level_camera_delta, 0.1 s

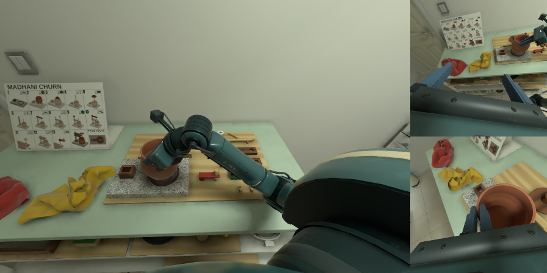R -167 353 331, -72 66 23, 31 1 95, 8. L -406 118 -17, -14 52 85, 93 37 -7, 110. Base. Head -32 39. Camera 520, 0 63 78, 100 0 0

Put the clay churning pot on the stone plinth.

R499513500503500497492 L500500500 B500500500
